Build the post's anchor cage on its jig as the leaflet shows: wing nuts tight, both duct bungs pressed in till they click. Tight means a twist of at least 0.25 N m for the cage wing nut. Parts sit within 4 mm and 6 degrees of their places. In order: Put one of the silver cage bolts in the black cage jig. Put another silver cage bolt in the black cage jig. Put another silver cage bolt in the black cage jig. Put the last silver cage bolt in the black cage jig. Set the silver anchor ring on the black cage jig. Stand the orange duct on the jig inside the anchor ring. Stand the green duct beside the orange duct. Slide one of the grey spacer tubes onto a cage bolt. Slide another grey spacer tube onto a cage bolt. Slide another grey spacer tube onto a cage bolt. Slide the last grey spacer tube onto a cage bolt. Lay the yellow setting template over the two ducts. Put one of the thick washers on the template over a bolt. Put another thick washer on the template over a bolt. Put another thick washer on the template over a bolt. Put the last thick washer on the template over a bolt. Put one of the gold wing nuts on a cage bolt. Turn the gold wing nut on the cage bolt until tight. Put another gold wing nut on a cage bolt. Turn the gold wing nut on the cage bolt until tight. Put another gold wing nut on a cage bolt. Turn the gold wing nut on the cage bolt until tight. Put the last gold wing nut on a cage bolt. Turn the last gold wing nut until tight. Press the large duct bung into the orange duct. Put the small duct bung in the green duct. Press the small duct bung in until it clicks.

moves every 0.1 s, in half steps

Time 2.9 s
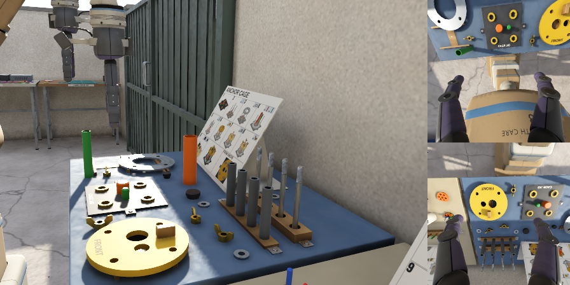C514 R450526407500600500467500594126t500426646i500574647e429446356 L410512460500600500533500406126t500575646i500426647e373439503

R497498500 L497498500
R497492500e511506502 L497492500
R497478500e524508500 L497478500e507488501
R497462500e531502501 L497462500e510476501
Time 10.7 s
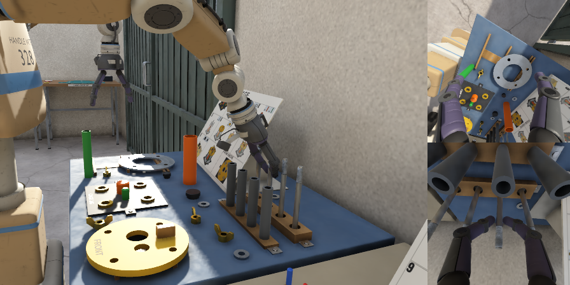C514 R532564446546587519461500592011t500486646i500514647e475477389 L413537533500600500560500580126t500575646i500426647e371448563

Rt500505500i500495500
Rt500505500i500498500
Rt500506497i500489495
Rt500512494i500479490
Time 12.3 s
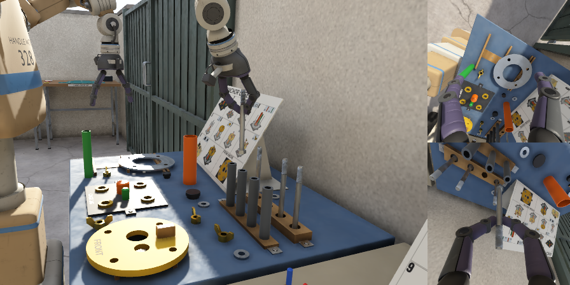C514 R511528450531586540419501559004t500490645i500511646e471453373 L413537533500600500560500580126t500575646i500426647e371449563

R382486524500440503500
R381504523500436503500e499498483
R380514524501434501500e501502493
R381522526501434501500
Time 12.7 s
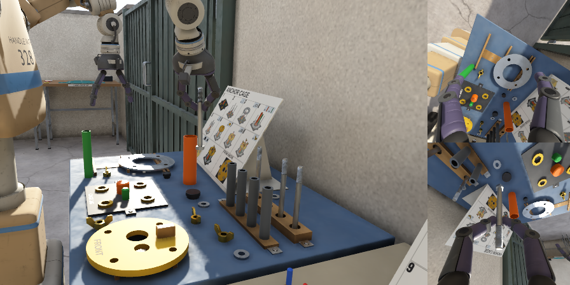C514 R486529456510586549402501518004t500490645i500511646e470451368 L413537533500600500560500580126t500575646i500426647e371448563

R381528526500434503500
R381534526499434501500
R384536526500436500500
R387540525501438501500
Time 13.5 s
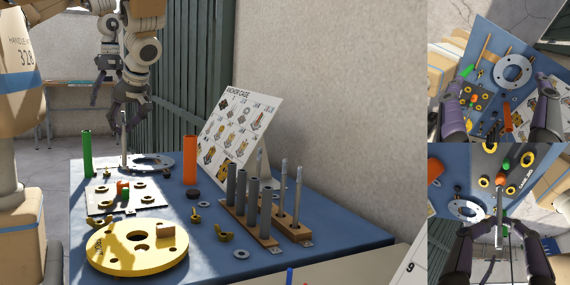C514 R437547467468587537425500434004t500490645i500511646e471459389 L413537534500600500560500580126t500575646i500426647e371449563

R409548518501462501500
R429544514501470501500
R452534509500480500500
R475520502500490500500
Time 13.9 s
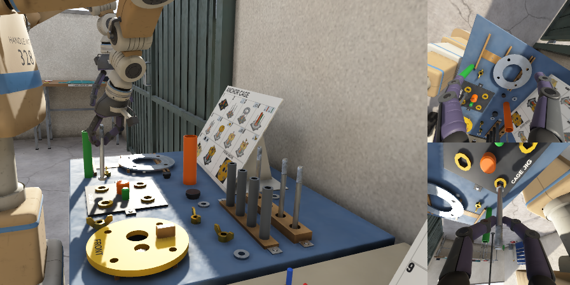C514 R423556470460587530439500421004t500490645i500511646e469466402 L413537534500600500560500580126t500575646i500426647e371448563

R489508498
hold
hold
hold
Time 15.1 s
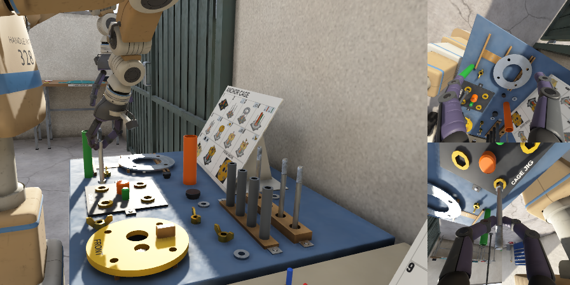C514 R423559470460587529441500420004t500490645i500511646e468468404 L413537533500600500560500580126t500575646i500426647e371448563

R497520500499498499500
R499518499499498499500
R499516499
R499512499
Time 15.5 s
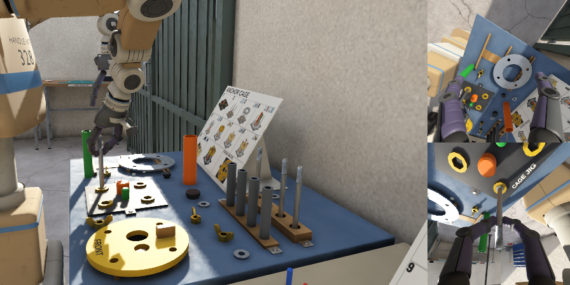C514 R423563471461587528441500419004t500490645i500511646e468471406 L413537534500600500560500580126t500575646i500426647e371448563

R500506497
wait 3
Rt500510495i500484493
Rt500499500i500499500
Rt500498500i500502500
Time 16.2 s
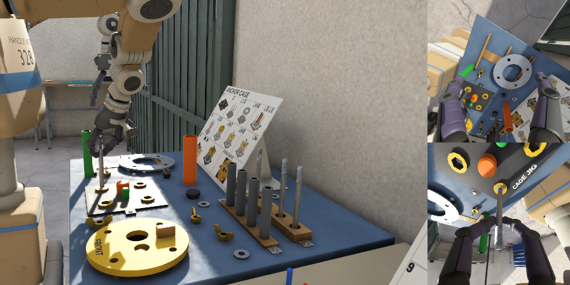C514 R423564471461587528441500419007t500488646i500512646e468472407 L413537534500600500560500580126t500575646i500426647e371448563

Rt500496500i500504500
Rt500491500i500508500
Rt500491500i500509500
Ri500506500
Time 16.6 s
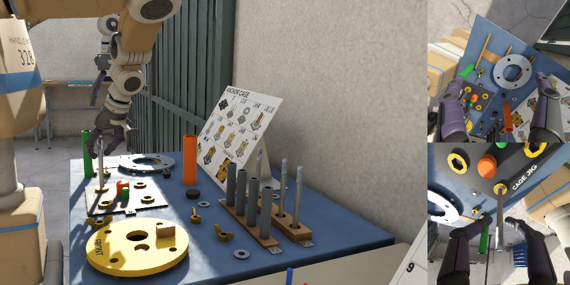C514 R423564471461587528441500419024t500479646i500520646e468472407 L413537534500600500560500580126t500575646i500426647e371448563

Rt500498500i500502500
hold
hold
R497474497
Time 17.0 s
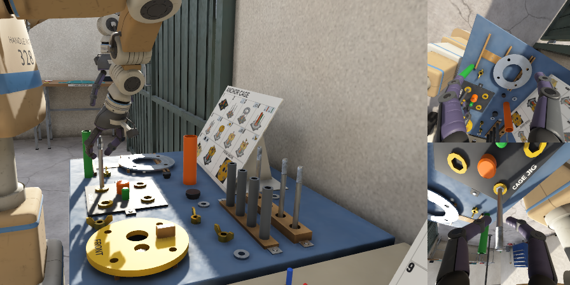C514 R423564470461588528441500419026t500478646i500521646e468472407 L413537534500600500560500580126t500575646i500426647e371448563

R497450497e497458492
R500428497e494448489
R500418497e495444482
R505426497500502500500
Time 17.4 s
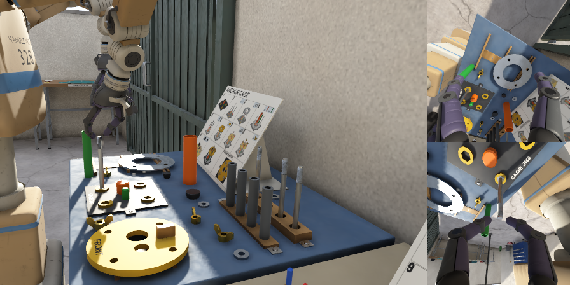C514 R423548471461588529441500419026t500478646i500521646e467461404 L413537534500600500560500580126t500575646i500426647e371448563

R518446495500506500500
R545464492500514500500
R570476487501520501500
R597484484501530501500
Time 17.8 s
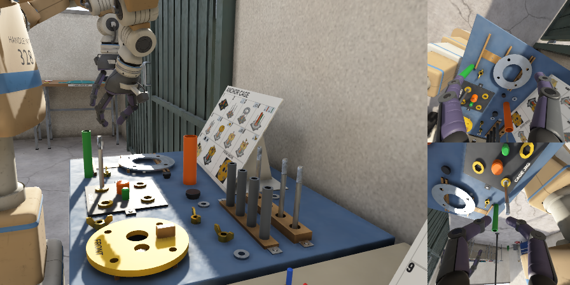C514 R434541469464587533432500427026t500478646i500521646e468457396 L413537534500600500560500580126t500575646i500426647e371448563

R612488482500538500500
R618490481500544500500
R618494481500548500500e510504455
R617496483500550500500e508504461
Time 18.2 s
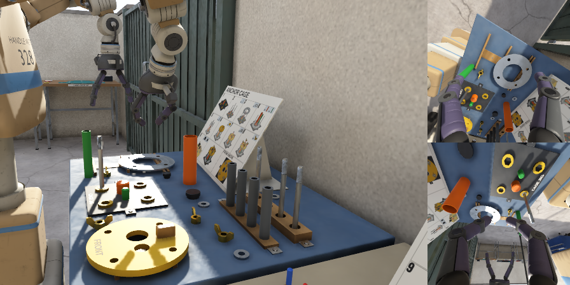C514 R461540466477587543412499453026t500478646i500521646e472458384 L413537533500600500560500580126t500575646i500426647e371448563

R619496483501552499500
R618498481501552499500
R615500482501552499500
R617500483501552499500
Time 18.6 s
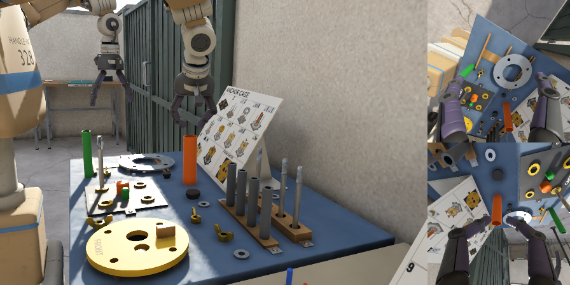C514 R486540463494587549401500490026t500478646i500521646e474460378 L413537533500600500560500580126t500575646i500426647e371449563

R617502483501550499500
R618504484501548499500
R615508484501544499500
R608510486500538497500e501520538
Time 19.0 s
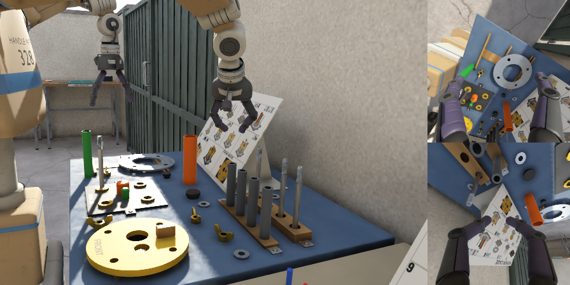C514 R513542460511587549403499524026t500478646i500521646e475464379 L413537533500600500560500580126t500575646i500426647e371449563

R594512487499532499500
R566514492500522497500
R539516495501514499500
R517510496
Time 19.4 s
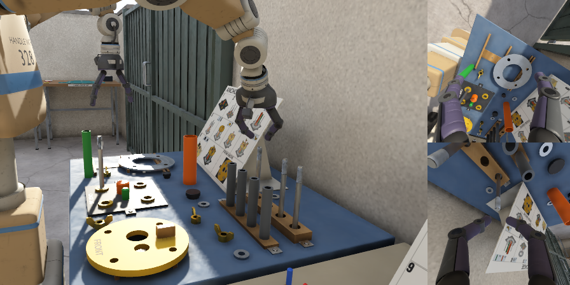C514 R526546458518587547407499537026t500478646i500521646e475469386 L413537533500600500560500580126t500575646i500426647e371449563

R504502498
R499498499
hold
hold
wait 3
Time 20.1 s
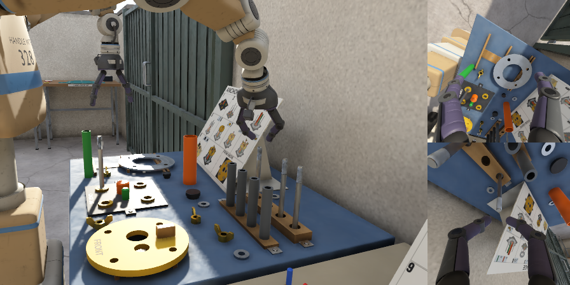C514 R526546459518587547407500537026t500478646i500521646e475470386 L413537533500600500560500580126t500575646i500426647e371449563

R494498498
hold
hold
hold
R497522497500502500500
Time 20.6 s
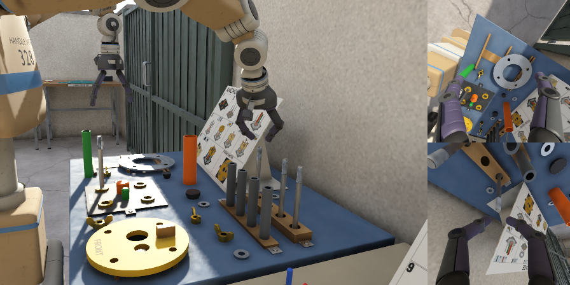C514 R526546459518587547407500537026t500478646i500521646e475469386 L413537533500600500560500580126t500575646i500426647e371449563

R496548499
R496566499
R496566499
R497552497
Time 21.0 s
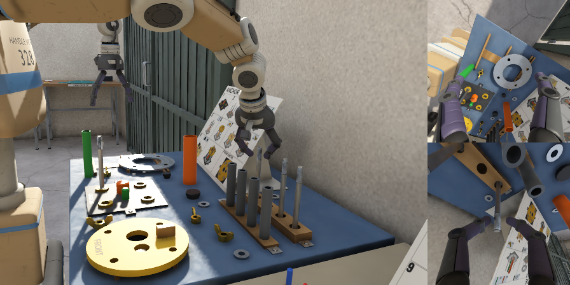C514 R526559459518587546408499538026t500478646i500521646e475478388 L413537533500600500560500580126t500575646i500426647e371449563

R497530497
R497514497
R497504497
hold
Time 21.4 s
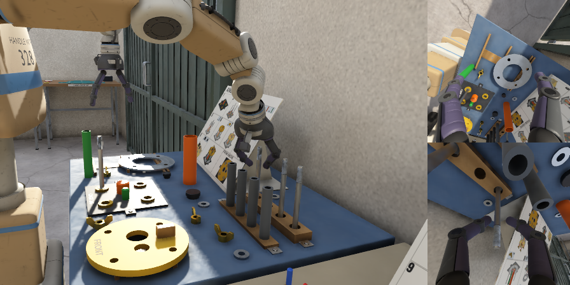C514 R526564459519587546408500538026t500478646i500521646e475481388 L413537533500600500560500580126t500575646i500426647e371449563

hold
Rt500504500i500496500
hold
Rt500504500i500496500
Rt500504500i500496500
Rt500504500i500496500
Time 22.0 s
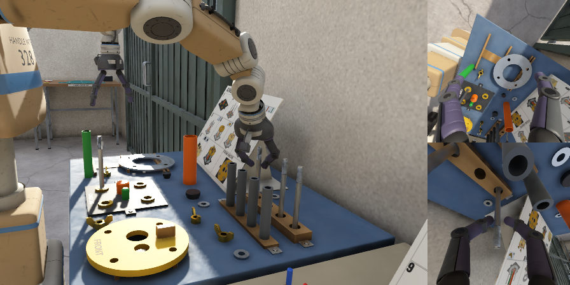C514 R526564459519587546408500538016t500483646i500517646e475481388 L413537533500600500560500580126t500575646i500426647e371449563

Rt500504500i500496500
Rt500504500i500496500
Rt500504500i500496500
Rt500499500i500499500
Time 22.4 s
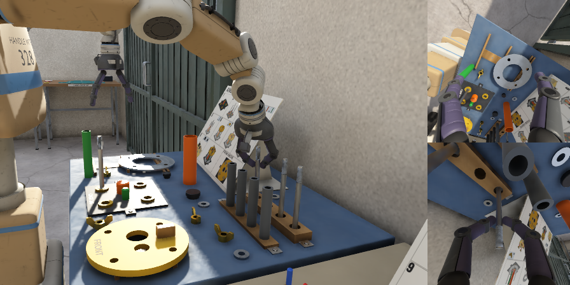C514 R526564459519587546408500538009t500487646i500513647e475481388 L413537533500600500560500580126t500575646i500426647e371449563

Rt500507497i500489495
Rt500515493i500478489
Rt500521489i500471483
R497494497i500472484
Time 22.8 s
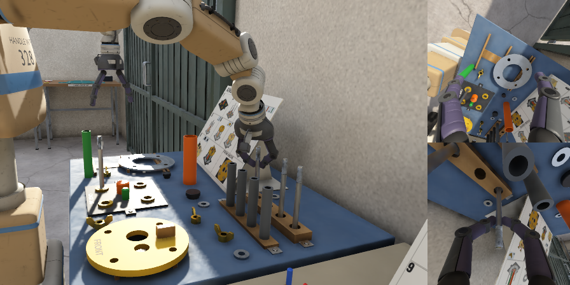C514 R526564459519587546408500538005t500489645i500511646e475481388 L413537533500600500560500580126t500575646i500426647e371449563

R497476497i500471484
R497456497
R487450499499496499500
R470456503499492499500
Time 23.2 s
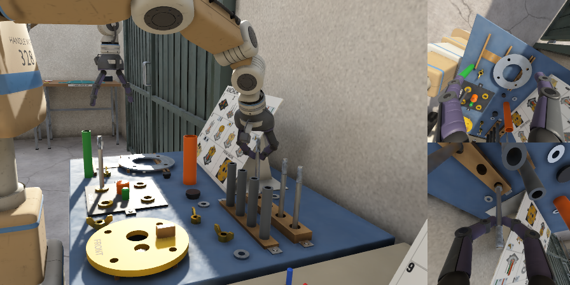C514 R525557459519587546407500537005t500489645i500511646e475476387 L413537533500600500560500580126t500575646i500426647e371449563

R444468512500484500500
R419482519501474501500e499478489
R398490525500464500500e498478493
R385496527500456500500e497484503
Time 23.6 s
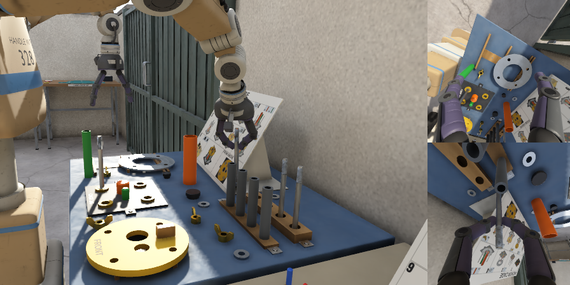C514 R509553463511587549402501520005t500489645i500511646e475471383 L413537533500600500560500580126t500575646i500426647e371449563

R380498530501450501500
R379502532500446503500
R383504533499446501500
R381506531500446500500
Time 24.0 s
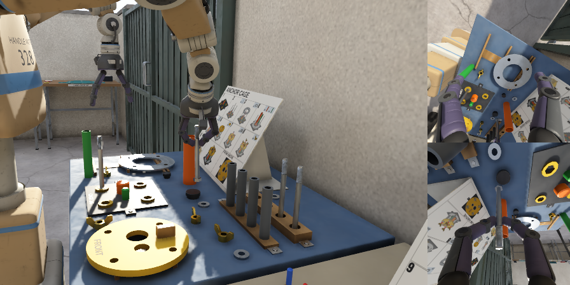C514 R483554470491587549402500482005t500489645i500511646e474469386 L413537533500600500560500580126t500575646i500426647e371449563

R379506532501448501500
R381504529501452501500
R387504528500458500500e482500556
R401504525500466500500e482498551
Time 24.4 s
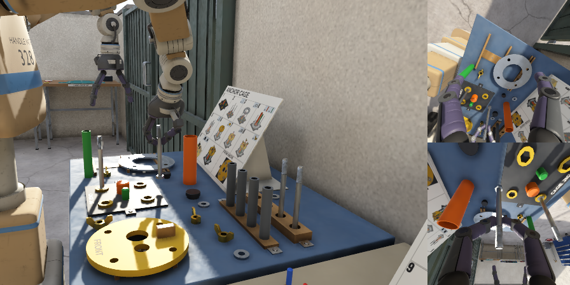C514 R458556477475587543414500449005t500489645i500511646e472469396 L413537534500600500560500580126t500575646i500426647e371449563

R427504519501476501500e484504542
R454502510500486503500
R476498503
R489496498500498500500
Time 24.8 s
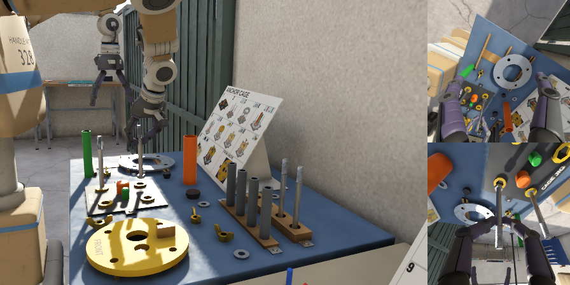C514 R446557480469587540421500439005t500489645i500511646e470469402 L413537534500600500560500580126t500575646i500426647e371448563

hold
hold
hold
hold
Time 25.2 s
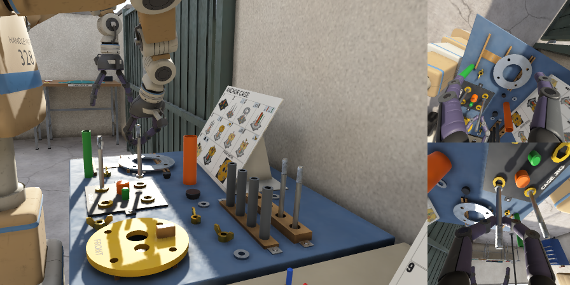C514 R446557480469587539421500439005t500489645i500511646e469469402 L413537534500600500560500580126t500575646i500426647e371448563

R500498497
hold
hold
R500496497
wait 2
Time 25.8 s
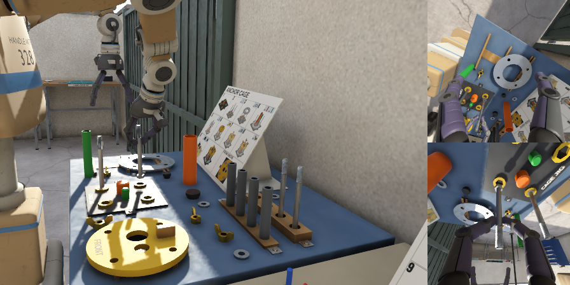C514 R446557480469587539421500439005t500489645i500511646e469469402 L413537534500600500560500580126t500575646i500426647e371448563

R499508499497502500500
R499518501494506500500
R499522501494506500500
R499518499
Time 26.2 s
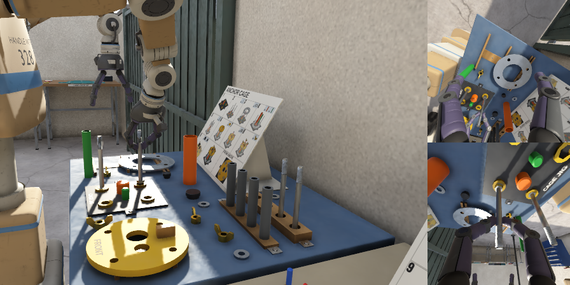C514 R446561481470588537419497441005t500489645i500511646e469471404 L413537534500600500560500580126t500575646i500426647e371448563

R498516496
R498514496
hold
R500500497
hold
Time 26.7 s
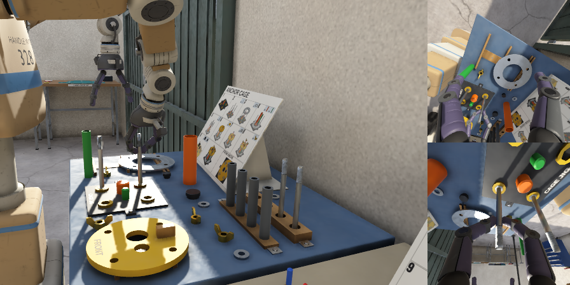C514 R446564481470588538419498441005t500490645i500511646e469473405 L413537533500600500560500580126t500575646i500426647e371448563

hold
Rt500514493i500478489
Rt500505498i500492497
Rt500499500i500501500
Rt500497500i500503500
Rt500495500i500505500
Rt500491500i500508500
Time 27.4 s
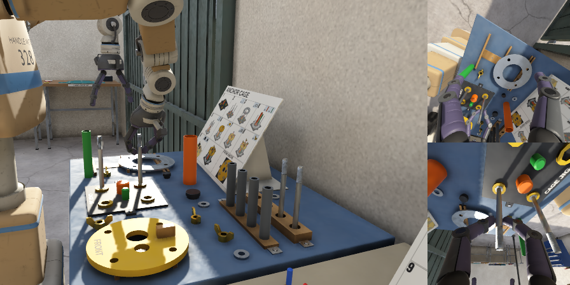C514 R446564481470588537419497441014t500485645i500515646e469473405 L413537534500600500560500580126t500575646i500426647e371448563

Rt500493501
Ri500504501
hold
hold
R500472497
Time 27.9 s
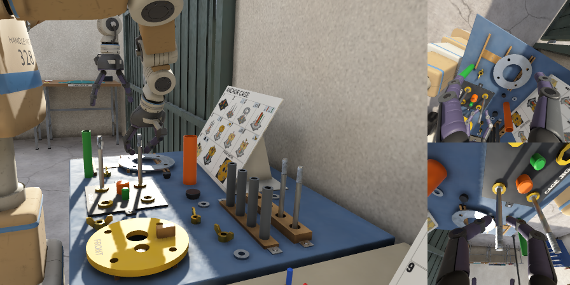C514 R446564481470588537419498441025t500479646i500521647e469473405 L413537534500600500560500580126t500575646i500426647e371448563

R499446499
R497424497
R498416496
R509426490500502500500
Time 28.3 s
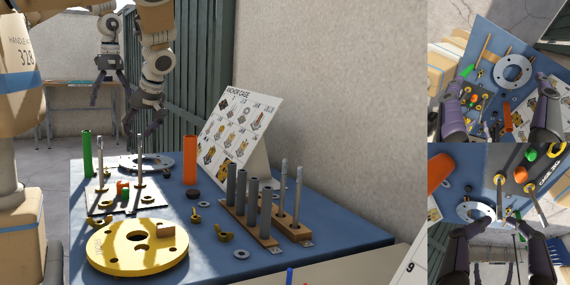C514 R447550481470588538419498441025t500479646i500521647e468464402 L413537534500600500560500580126t500575646i500426647e371448563

R522448482500506500500
R547466464500512500500e508476461
R573478450500518500500e514484445
R594484436501524501500e517490430
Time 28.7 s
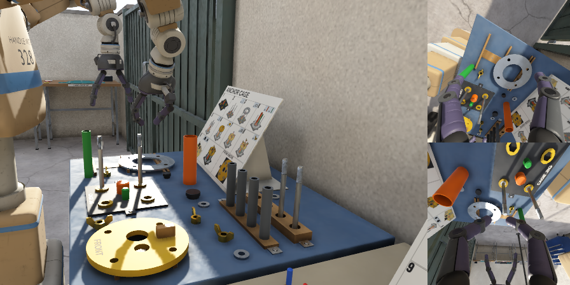C514 R457542474474588540414498449025t500479646i500521647e470458393 L413537534500600500560500580126t500575646i500426647e371448563

R602490427501530501500e517498424
R605492427500534500500e514504427
R607494427501536499500
R607496427501536499500
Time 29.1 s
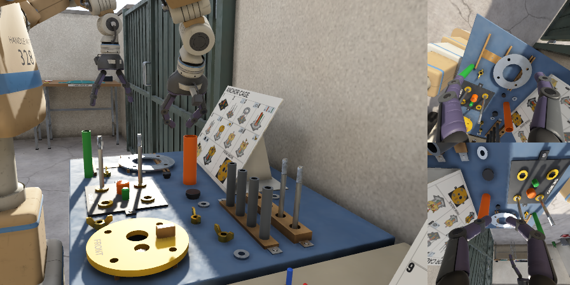C514 R480540460484587546404498471025t500479646i500521647e473458376 L413537533500600500560500580126t500575646i500426647e371448563

R606498425501538499500
R603498428500538497500
R603500431500538497500
R605500430500538500500
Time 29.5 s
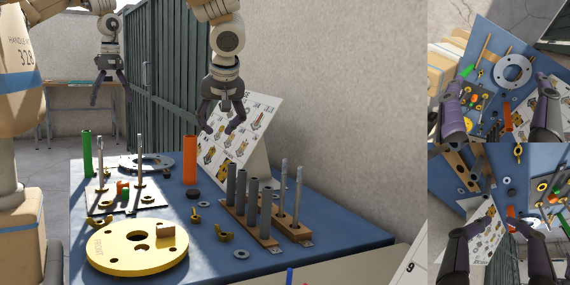C514 R503540445498587549400499498025t500479646i500521647e474461365 L413537533500600500560500580126t500575646i500426647e371448563

R606502428501538499500
R606504428500536497500
R603506431500532497500
R595508437500528497500
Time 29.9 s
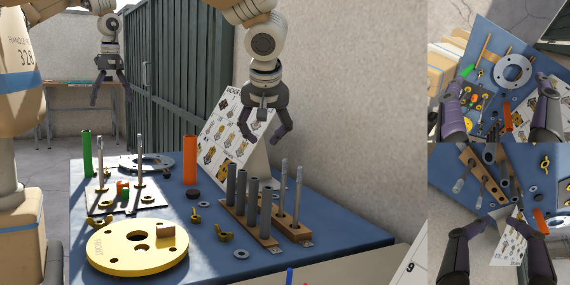C514 R527542429511587549403499524025t500479646i500521647e474465362 L413537533500600500560500580126t500575646i500426647e371448563

R584514444500524497500
R561516458500518497500
R539516473500512497500
R516508488
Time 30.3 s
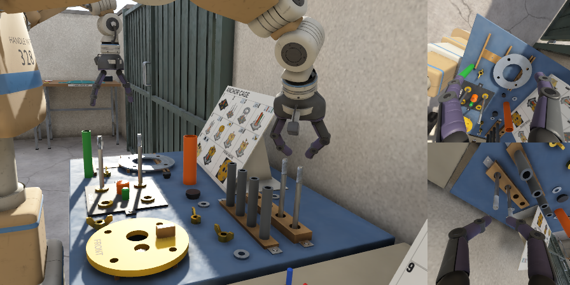C514 R542545420518586547407500537025t500479646i500521647e476470365 L413537533500600500560500580126t500575646i500426647e371448563

R503502497
R499498499
R497498500500500500500
hold
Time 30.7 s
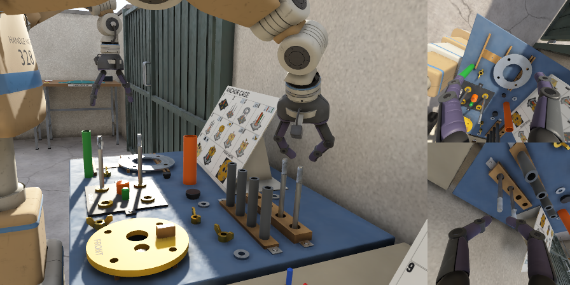C514 R543546419519587546407500538025t500479646i500521647e476471366 L413537533500600500560500580126t500575646i500426647e371448563

hold
hold
hold
R493496499
hold
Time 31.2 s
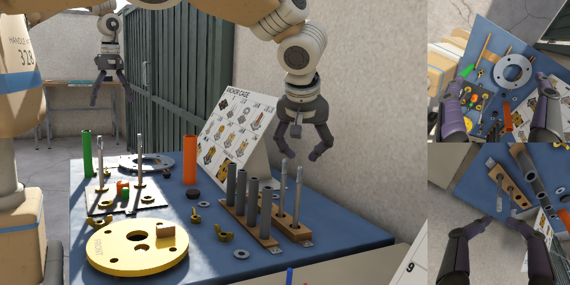C514 R542546420519587546407500537025t500479646i500521647e476471366 L413537533500600500560500580126t500575646i500426647e371448563

R494496500
hold
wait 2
R497522500
R497548503
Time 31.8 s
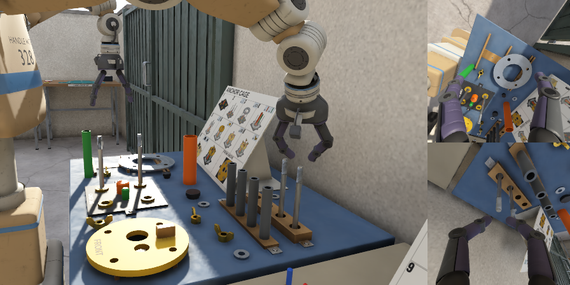C514 R542548420519587546407500537025t500479646i500521647e476472366 L413537533500600500560500580126t500575646i500426647e371448563

R497566503
R497568500
R497552497500500500500
R496530499
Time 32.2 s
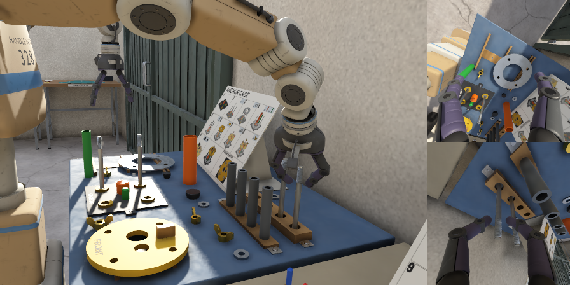C514 R543561420518587546407499537025t500479646i500521647e477481369 L413537533500600500560500580126t500575646i500426647e371448563

R496514499
R496504499
hold
hold
Rt500505500i500495500
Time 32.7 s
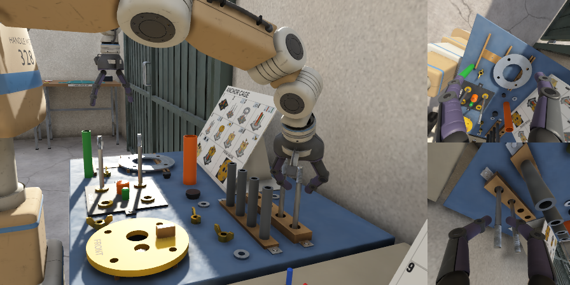C514 R542564420518587546407500537025t500479646i500521647e477483369 L413537533500600500560500580126t500575646i500426647e371448563

hold
Rt500505500i500494500
Rt500505500i500494500
Rt500505500i500494500
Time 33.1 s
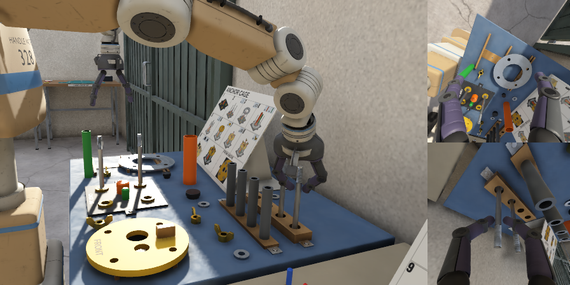C514 R542564420518587546407500537013t500485646i500515647e477483369 L413537533500600500560500580126t500575646i500426647e371448563

Rt500505500i500494500
Rt500503500i500494500
Rt500506498i500491496
R496498499t500511494i500483491
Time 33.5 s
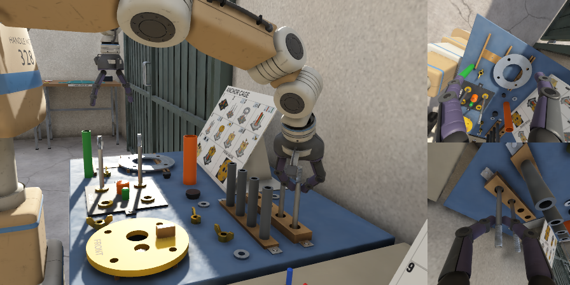C514 R542564420518587546407500537006t500488647i500511648e477483369 L413537533500600500560500580126t500575646i500426647e371448563

Rt500516492i500477487
R496494499
R496476499t500510496i500486493
R496454499t500500502i500501503
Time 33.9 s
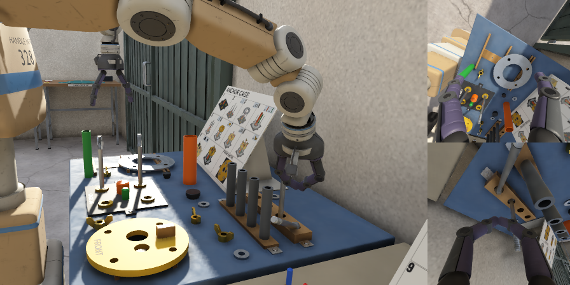C514 R542562420518587546407500537000t500493644i500504644e477481369 L413537533500600500560500580126t500575646i500426647e371448563

R496436499500498500500
R492424501500492500500t500502502i500499502
R482406503500486500500t500504498i500494497
R472402505499484501500t500513494i500481490
